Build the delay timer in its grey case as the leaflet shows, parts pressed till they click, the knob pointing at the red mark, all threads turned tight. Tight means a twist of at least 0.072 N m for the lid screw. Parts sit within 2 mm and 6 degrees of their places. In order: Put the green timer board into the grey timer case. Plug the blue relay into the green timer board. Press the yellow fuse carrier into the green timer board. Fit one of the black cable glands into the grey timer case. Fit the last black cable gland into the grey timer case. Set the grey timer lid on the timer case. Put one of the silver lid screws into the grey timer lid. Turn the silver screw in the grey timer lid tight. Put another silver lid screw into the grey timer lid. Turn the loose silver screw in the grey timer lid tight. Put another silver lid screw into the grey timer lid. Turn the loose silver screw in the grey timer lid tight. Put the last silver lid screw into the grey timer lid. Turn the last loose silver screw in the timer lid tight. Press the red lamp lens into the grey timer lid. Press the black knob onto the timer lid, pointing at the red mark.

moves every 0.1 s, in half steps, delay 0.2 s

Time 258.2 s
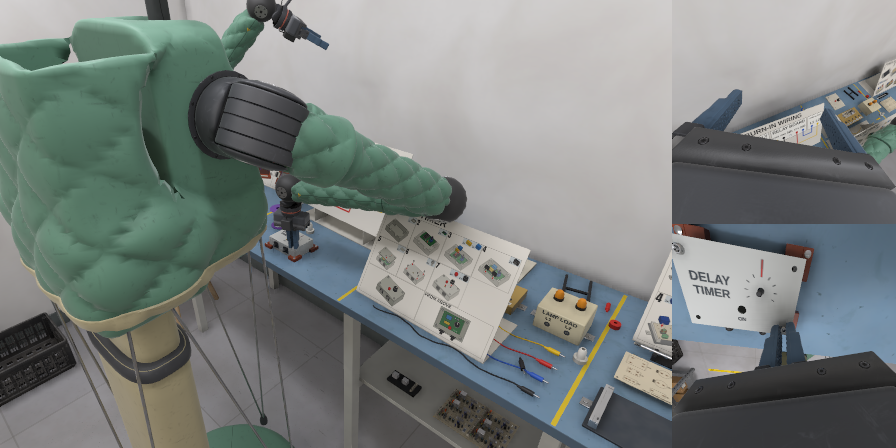C530 R464700568501600500584499446008e563626494 L492548634583550523522509403110e361609635

R500500497500614500500
R501498496500614500500
R501500496500604500500
R501500496500566500500e476536479
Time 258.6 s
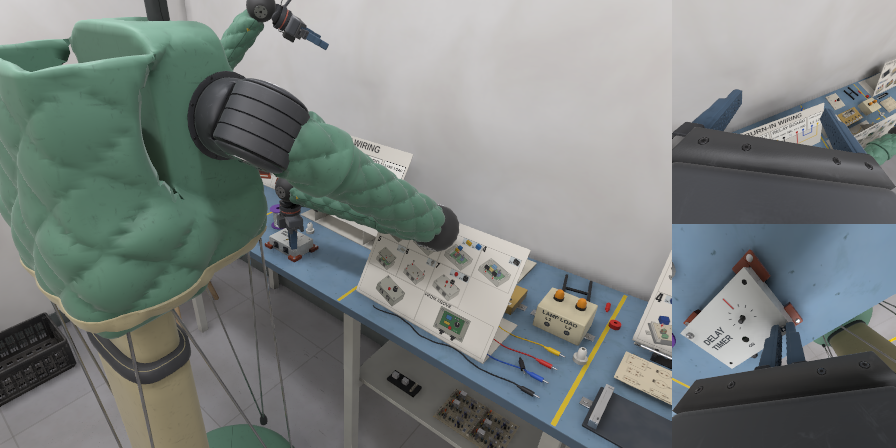C530 R464700568500600500518500402008e558640484 L492548634583550523522509403110e361610635

hold
R501500493498506499500
hold
hold
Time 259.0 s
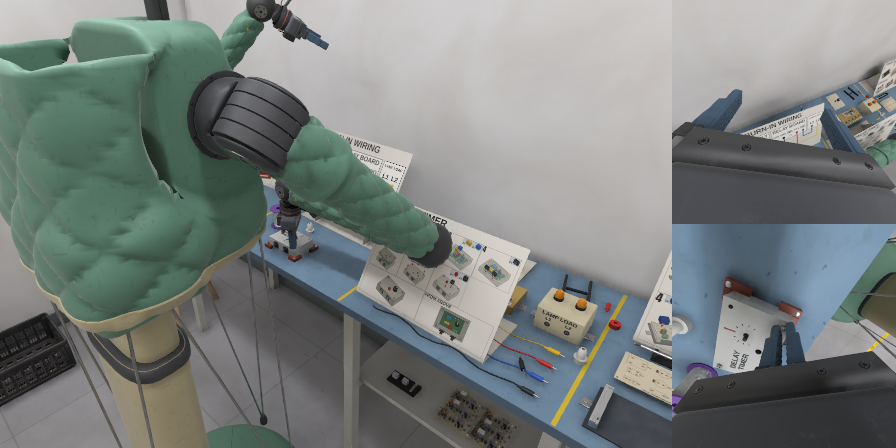C530 R464700568500600501489501401008e555645481 L492548634583550523522509403110e361609635

R501500493500500500510
hold
hold
hold
R501498496
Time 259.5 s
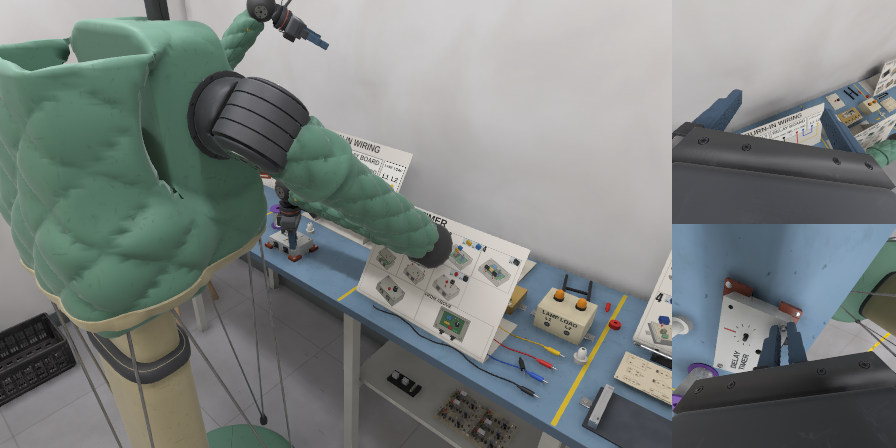C530 R464700568500600501489501401017e555645481 L492548634583550523522509403110e361609635

R500490497
R500480497
R500476497
R500482497500492500500
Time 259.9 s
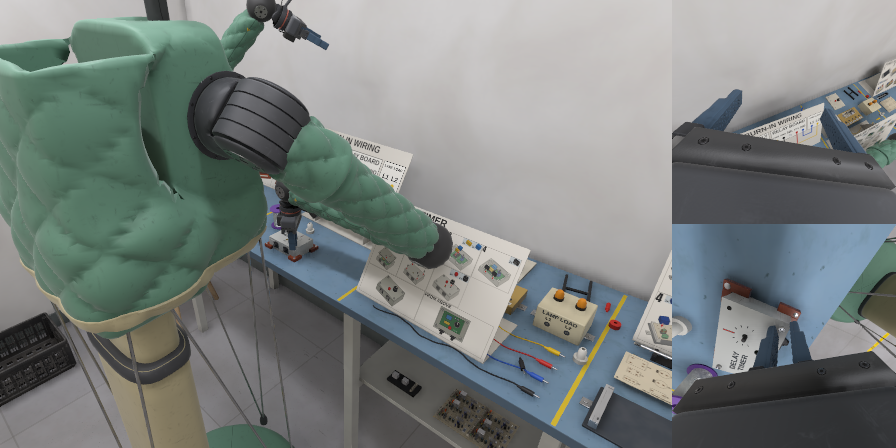C530 R464699568500600500488500401018e555645481 L492548634583550523522509403110e361610635

R501490498500454500500
R501494498500414500500
R501496498498394499500
R498496499500388500500e530426550
